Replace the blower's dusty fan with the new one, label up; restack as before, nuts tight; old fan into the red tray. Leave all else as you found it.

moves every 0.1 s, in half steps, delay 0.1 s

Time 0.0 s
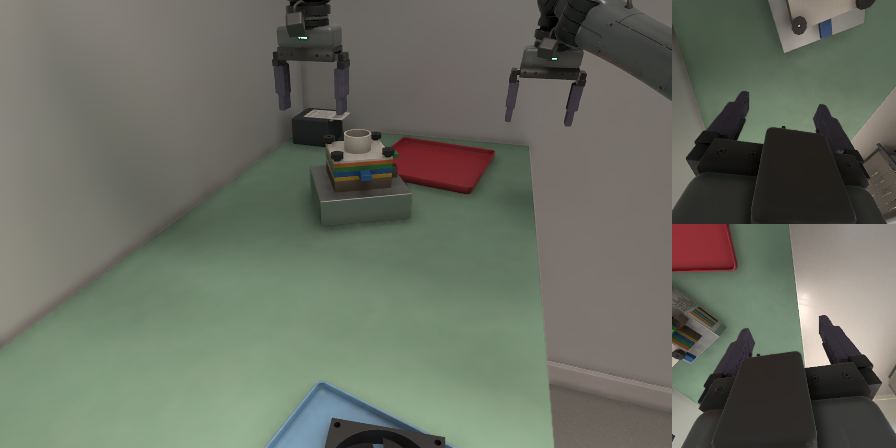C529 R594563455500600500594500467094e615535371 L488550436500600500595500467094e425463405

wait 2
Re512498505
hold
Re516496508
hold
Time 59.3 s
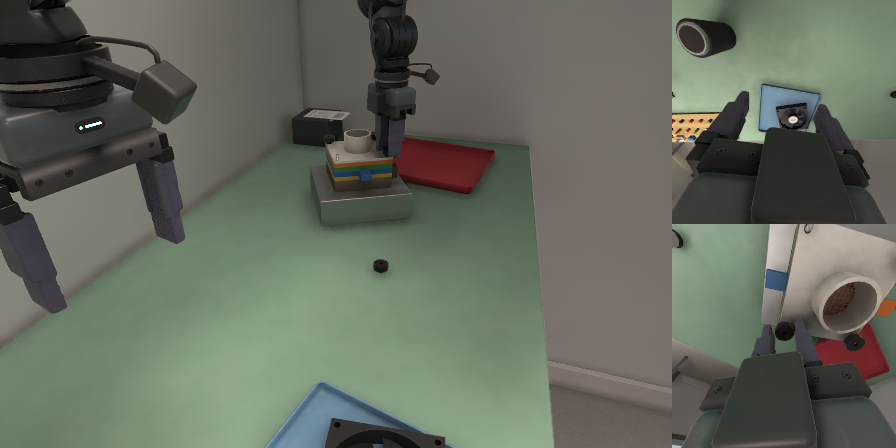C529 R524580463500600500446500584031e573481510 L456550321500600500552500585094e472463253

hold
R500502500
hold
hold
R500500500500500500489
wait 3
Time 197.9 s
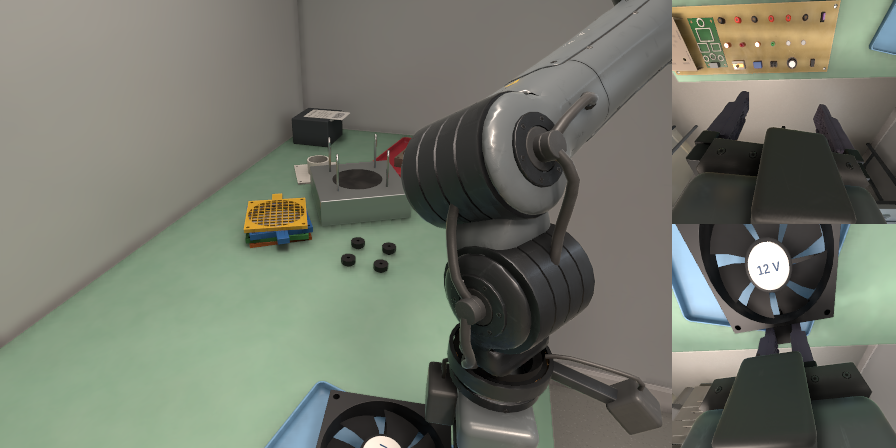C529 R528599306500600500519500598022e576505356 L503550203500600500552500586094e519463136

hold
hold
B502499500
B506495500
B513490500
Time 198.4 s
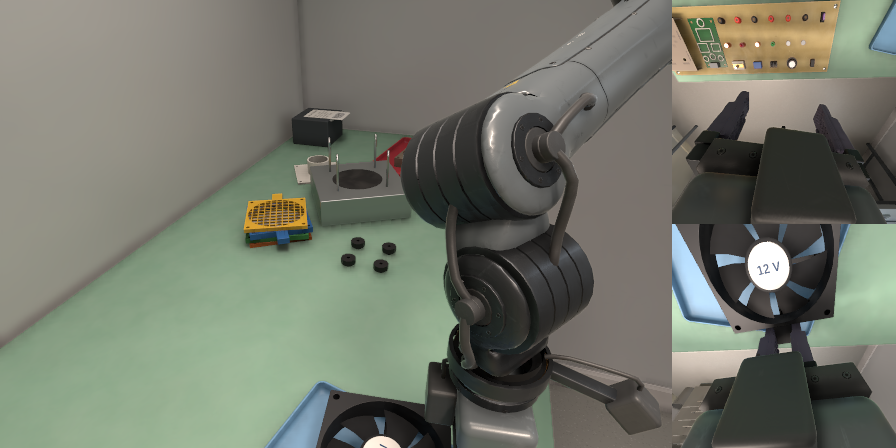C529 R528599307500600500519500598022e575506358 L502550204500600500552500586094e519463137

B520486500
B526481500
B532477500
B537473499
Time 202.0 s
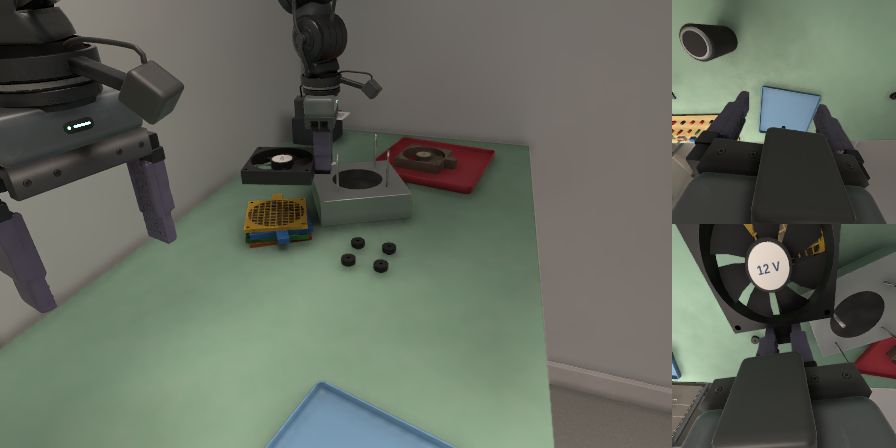C529 R495573440499600500505500600022e533475496 L454550321500600500552500585094e471463253

R566470570500488498500
R567482572500488500500
R565492575500488500500
R567498574500488500500e597478536
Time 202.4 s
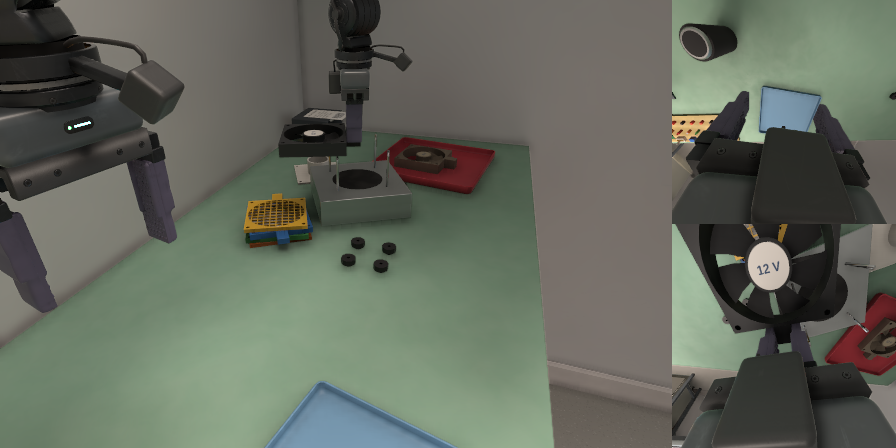C529 R510569456500600500495500600022e553470507 L454550321500600500552500585094e471463253

R567502574500488500500
R565504573502488500500
R561510566500490500500
R545518551500492500500
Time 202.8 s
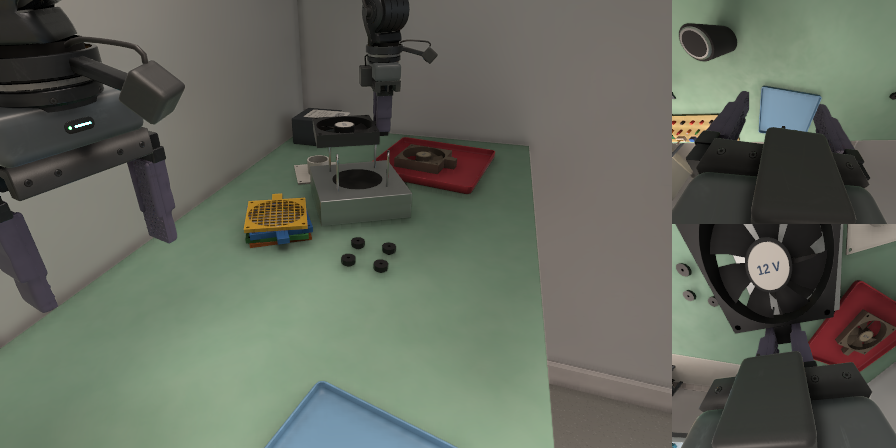C529 R525570474500600500486501599022e575467513 L454550321500600500552500585094e471463253

R529524534502494501500
R512520516502496501500
R503514503
R500508500
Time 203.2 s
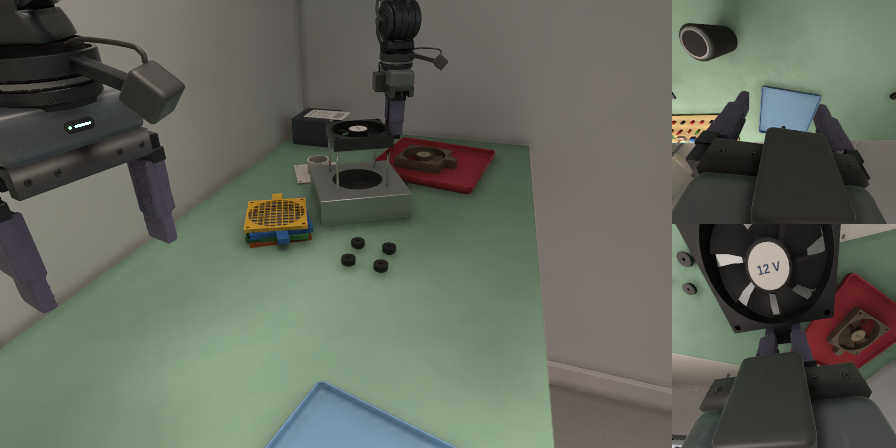C529 R528574477500600501483499599022e581468513 L454550321500600500552500585094e471463253

hold
hold
R498498500498500500500
hold
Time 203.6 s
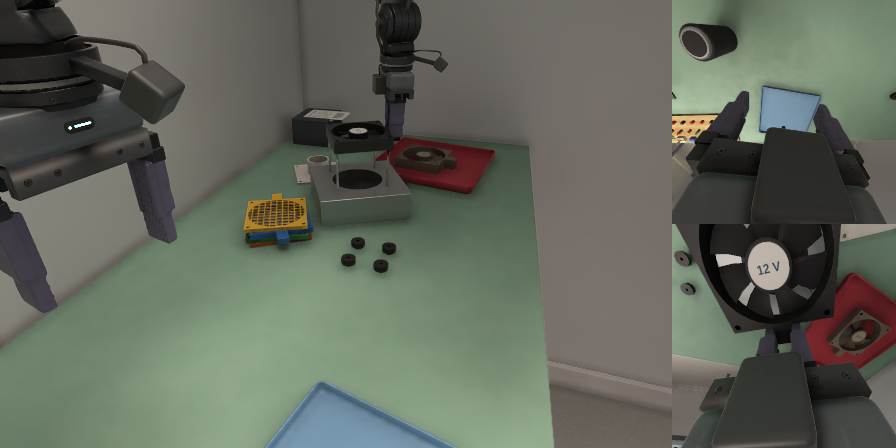C529 R528575477500600500483500599022e581469513 L454550321500600500552500585094e470463253

hold
R500500500
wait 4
R500500500500498502500
R500504500
R500508500
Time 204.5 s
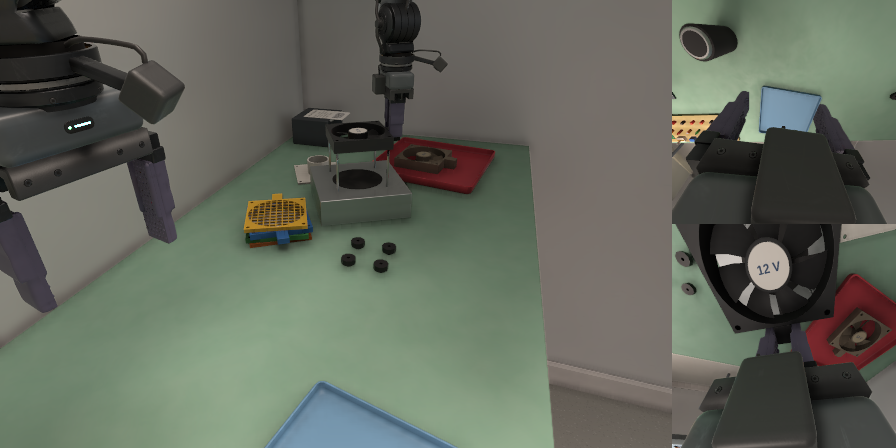C529 R528575477500600500482500598022e581469513 L454550321500600500552500585094e470463253

R500510500
R500512500
R500508500
hold
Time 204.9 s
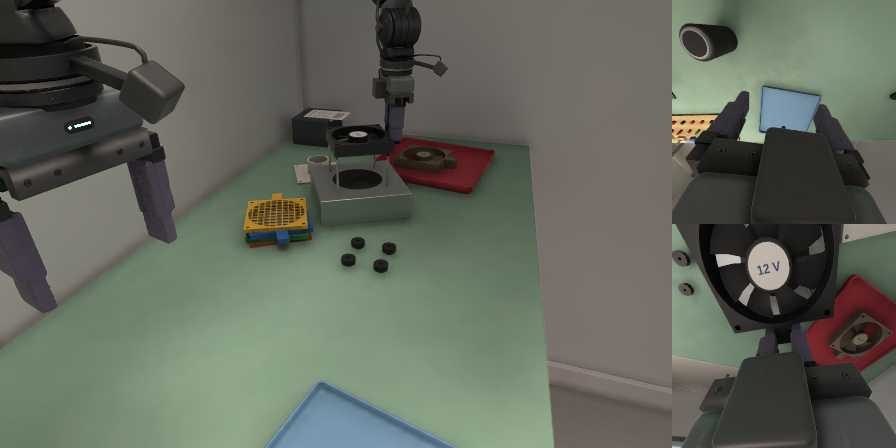C529 R528578477500600500482500598022e580470513 L454550321500600500552500585094e470463253

R500500500
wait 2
R500500500
R500504500
R500510500
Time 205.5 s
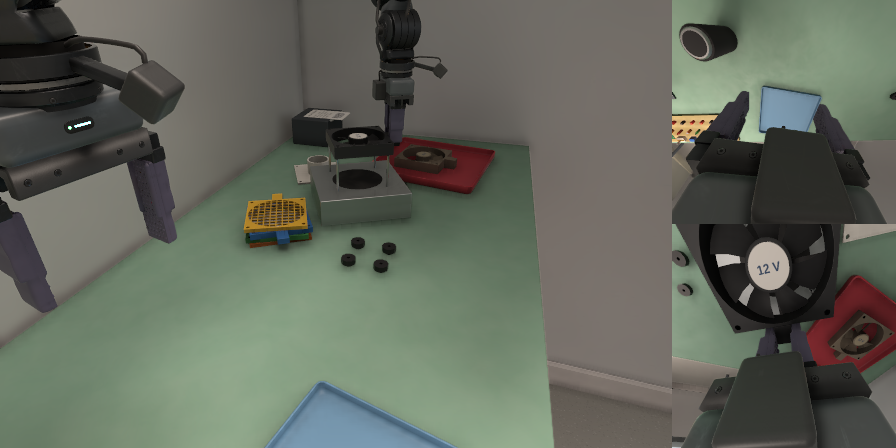C529 R528578477500600500482500598022e580470513 L454550321500600500552500585094e470463253

R500512500
R500508500
hold
hold
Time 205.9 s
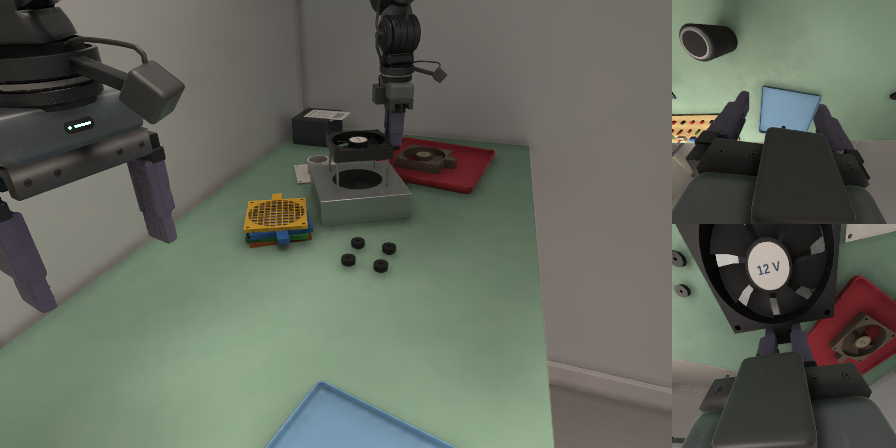C529 R528580477500600500482500598022e580471512 L454550321500600500552500585094e470463253

R500514500
R500530500
R500542500500500500500
R500546500
